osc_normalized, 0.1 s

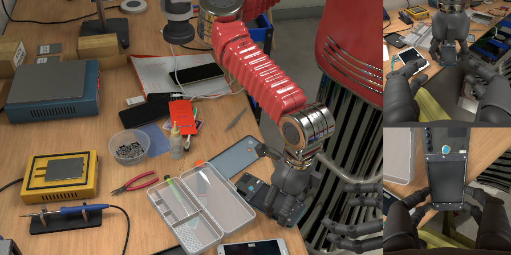R 441 146 738, 0 0 -100, -94 -35 0, 63, tips 18 -39 146, 18 40 147, -18 40 146, -18 -40 147. L 407 253 814, 30 -81 -50, -94 -35 0, 80, tips 18 48 146, 18 -48 147, -18 -49 147, -18 48 147. Camera 875 475 1452, -38 -62 -69, -85 52 -1

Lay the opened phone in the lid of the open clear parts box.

[0.000, -0.001, 0.004, 0.000, 0.000, 0.000, 0.20, 0.000, 0.000, 0.000, 0.000, 0.000, 0.000, 0.000, 0.000, 0.000, 0.000, 0.000, 0.000, 0.000, 0.000, 0.000, 0.000, 0.000, 0.000, -0.28, 0.000, 0.000, 0.000, 0.000, 0.000, 0.000, 0.000, 0.000, 0.000, 0.000, 0.000, 0.000]
